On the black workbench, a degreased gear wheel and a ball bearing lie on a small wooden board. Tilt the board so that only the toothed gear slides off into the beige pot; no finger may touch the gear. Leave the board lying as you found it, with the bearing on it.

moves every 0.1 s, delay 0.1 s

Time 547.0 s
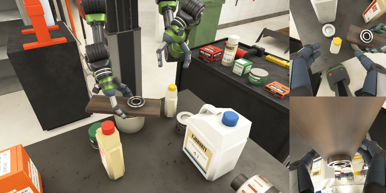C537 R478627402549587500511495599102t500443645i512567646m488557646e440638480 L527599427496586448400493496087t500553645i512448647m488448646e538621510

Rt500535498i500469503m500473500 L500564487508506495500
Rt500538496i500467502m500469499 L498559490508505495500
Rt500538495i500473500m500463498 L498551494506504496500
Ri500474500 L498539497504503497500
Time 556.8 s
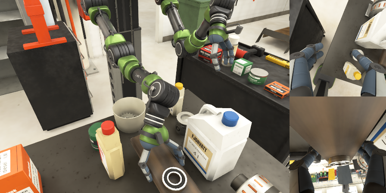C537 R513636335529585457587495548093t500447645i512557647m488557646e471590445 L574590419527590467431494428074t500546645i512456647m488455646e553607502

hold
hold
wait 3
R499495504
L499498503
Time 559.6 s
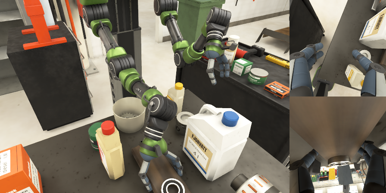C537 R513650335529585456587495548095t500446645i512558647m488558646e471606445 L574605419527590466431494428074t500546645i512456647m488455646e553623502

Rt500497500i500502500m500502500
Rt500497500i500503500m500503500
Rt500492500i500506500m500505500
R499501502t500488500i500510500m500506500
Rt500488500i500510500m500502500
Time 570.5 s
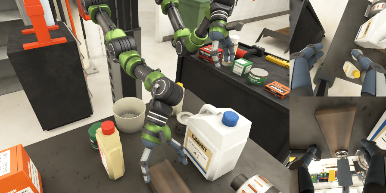C537 R514631334526587458587498548113t500434645i512564647m488565647e473581443 L574585419527590467431494428074t500546645i512456647m488455646e553602501

R499473503e501467498 L500475502e501474501
R499479503e501467498 L499480501e500478502
Re501476498
hold
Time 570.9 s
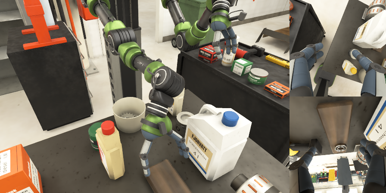C537 R514624334526587458587498548113t500434645i512564647m488565647e473572443 L574577419527590467431494428074t500546645i512456647m488455646e553595502

hold
hold
hold
hold
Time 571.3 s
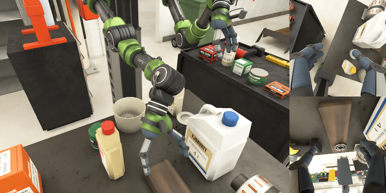C537 R514623334526587458587498548113t500434645i512564647m488565647e473572443 L573577419527590467431494428074t500546645i512456647m488455646e553595502

R498498504t500501500i500499500m500499500 Li500499500m500499500
R497497507t500509500i500491500m500491500 L500499502t500509500i500491500m500491500
R494495513t500512500i500488500m500488500 Lt500517500i500482500m500483500
R490491523t500512500i500488500m500488500 Lt500520501i500476500m500476500
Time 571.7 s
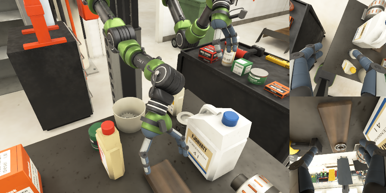C537 R513623335526587458588498548099t500442646i512557647m488557647e473575444 L573577419527590467431494428090t500554646i512447647m488448647e553595502

R486487532t500512500i500488500m500488500 L500499502t500518501i500479500m500479500
R481485543500500501500t500512500i500488500m500488500 Lt500512500
R477483551501500501500t500512500i500488500m500488500 Lt500508499
R474484556t500512500i500488500m500488500 Li500499500
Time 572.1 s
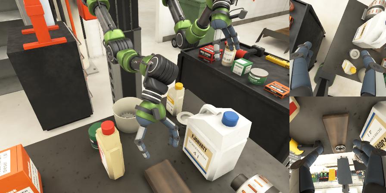C537 R508619347525587457588498548070t500456646i512543647m488543647e468594453 L574577419527590467431494428126t500573646i512426647m488427647e553595502

R473485558502500501500t500512500i500488500m500488500
R472488558503500502500t500512500i500488500m500488500
R471490558503499502500t500501500i500499500m500499500
R470493557504499503500t500509498i500493499m500493499
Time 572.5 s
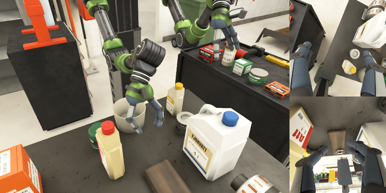C537 R498614365524588459588498548046t500468646i512531647m488531647e463607463 L574577419527590467431494428126t500575645i512426647m488426647e553595502

R468494555504500503500t500504500i500496500m500496500
R465496553505500504500t500505500i500495500m500495500
R461498551506500504500t500504500i500497500m500497500
R456501546506500505500t500516495i500488497m500487497
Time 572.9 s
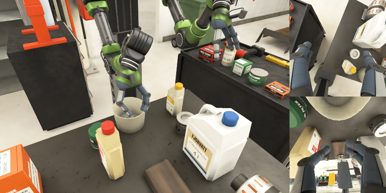C537 R487613383521591463587499549036t500473645i512527646m488527647e458616472 L574577419527590467431494428126t500575645i512426647m488426647e553595502

R453505540506500505500t500504499i500497499m500496499
R453509531506500504500t500496502i500501501m500501501
R457512522505500503500t500491503
R467513514
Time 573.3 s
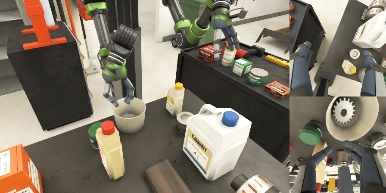C537 R472616394517593469587500549032t500475645i512524646m488524647e451622478 L573577419527590466431494428126t500575645i512426647m488426647e553595502

R478511509
Rm500501500
R495503503
hold
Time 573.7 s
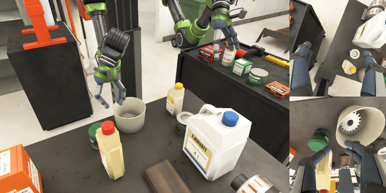C537 R466619396516594470587500549035t500473646i512525647m488525647e448624480 L573577419527590467431494428126t500575645i512426647m488426647e553595502

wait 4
R500500501
R501500500
hold
hold
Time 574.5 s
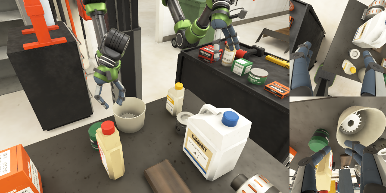C537 R466619395516594470587500549035t500473646i512525647m488526647e448624480 L573577419527590467431494428126t500575645i512426647m488426647e553595502

hold
hold
R500505501
R500512502
R501523502
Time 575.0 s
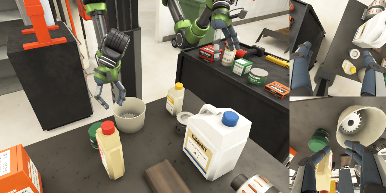C537 R466620395516594470587500549035t500473646i512525647m488526647e447625481 L573577419527590467431494428126t500575645i512426647m488426647e553595502

R501532502
R501534502
R500532502t500505500i500495500m500495500
R500525502m500494500
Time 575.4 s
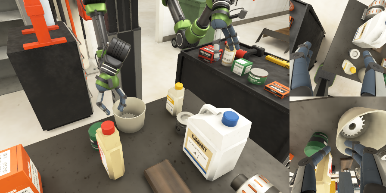C537 R467630395516594470587500549035t500474646i512525647m488526647e445628487 L573577419527590467431494428126t500575645i512426647m488426647e553595502

R500519502t500506500i500495500
R500511501t500506500i500494500m500494500
Rt500505500i500495500m500494500
Rt500506500i500494500m500494500
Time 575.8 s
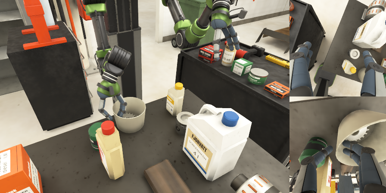C537 R467636395516594470587500549020t500481646i512518647m488519647e444629489 L573577419527590467431494428126t500575645i512426647m488426647e553595502

Rt500506500i500494500m500494500
Rt500506500i500494500m500494500
Rt500506500i500494500m500494500
Rt500506500i500494500m500497500
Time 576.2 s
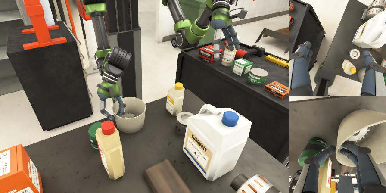C537 R467636395516594470587500549007t500488646i512512647m488512647e444629489 L574577419527590467431494428126t500575645i512426647m488426647e553595502

Rt500506499i500499499m500499499
R500499501t500505498i500495498m500494498
R503500500t500512494i500489495m500488495
R508499500t500518489i500483492m500482492
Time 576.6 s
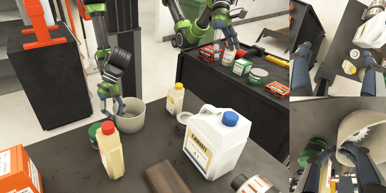C537 R467636395516594470587500549003t500491646i512510647m488511647e444629489 L573577419527590467431494428126t500575645i512426647m488426647e553595502

R514499499t500520488i500483491m500482491
R520499497i500484493m500482492
R526498496
R528498496
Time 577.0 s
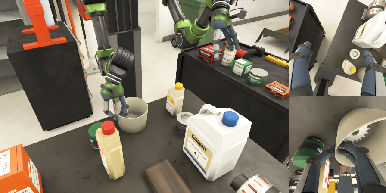C537 R472637394516594470587500549001t500491645i512508646m488510647e447628487 L573577419527590467431494428126t500575645i512426647m488426647e553595502

R526498496
R521498497
R515498498
R510498499
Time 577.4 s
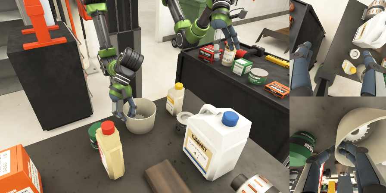C537 R480637393516594470587500549001t500491645i512508646m488510647e450626485 L574577419527590467431494428126t500575645i512426647m488426647e553595502

hold
R502498501t500511495i500493497m500491496
Rt500501500i500500501m500499500
Rt500499500i500502500m500501500
Rt500498500i500503500m500503500
Rt500497499i500504499m500504499
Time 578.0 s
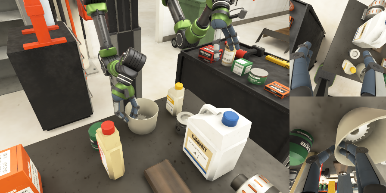C537 R481636392516594470587500549005t500488646i512509647m488511647e451626485 L573577419527590467431494428126t500575645i512426647m488426647e553595502

Rt500493500i500508500m500508500
Rt500487500i500512500m500511500
Rt500490500m500508500
hold
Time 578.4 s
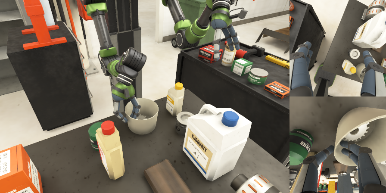C537 R481636392516594470587500549023t500479646i512518646m488520647e451626485 L574577419527590467431494428126t500575645i512426647m488426647e553595502

hold
hold
hold
R500494501t500496500i500505500m500505500
R500486501t500487500i500513500m500513500
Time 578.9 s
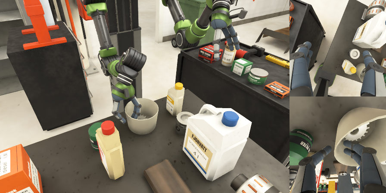C537 R481636392516594470587500549030t500476645i512523647m488523647e451626485 L574577419527590467431494428126t500575645i512426647m488426647e553595502

R500472501t500480500i500521500m500521500
R500459501t500475500i500526500m500525500
R500448501498500499500t500473500i500527500m500527500
R500440501496500498500t500475500i500524500m500527500
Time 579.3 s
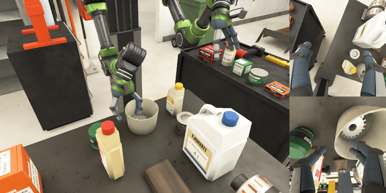C537 R481627392516594470587500549076t500453646i512546647m488546647e453623480 L574577419527590467431494428126t500575645i512426647m488426647e553595502

R500440502495500498500t500480500i500524499m500520500
R500445502495500497500m500514499
R500457502496500498500t500491499m500508499
R500469502497500498500t500495500i500502500
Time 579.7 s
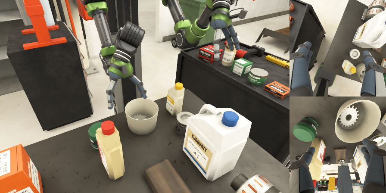C537 R481608392519592465587500549126t500429646i512573646m488571647e457618474 L574577419527590467431494428126t500575645i512426647m488426647e553595502

R500482502
hold
hold
hold
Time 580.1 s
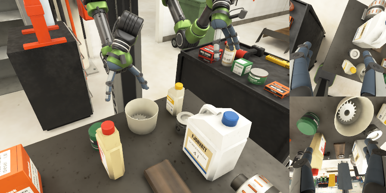C537 R481603393520591463587500549126t500424646i512574647m488574646e458617472 L574577419527590467431494428126t500575645i512426647m488426647e553595502

hold
hold
hold
hold
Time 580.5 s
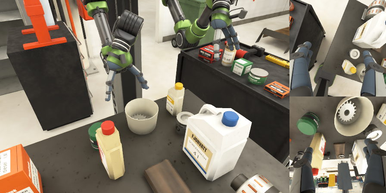C537 R481603393520591463587500549126t500424646i512574647m488574646e458617472 L574577419527590467431494428126t500575645i512426647m488426647e553595502

hold
hold
hold
hold
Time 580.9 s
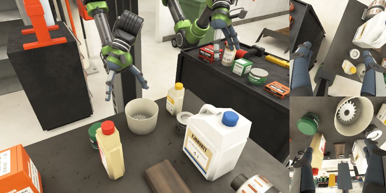C537 R481603393520591463587500549126t500424646i512574647m488574646e458617472 L574577419527590467431494428126t500575645i512426647m488426647e553595502

done
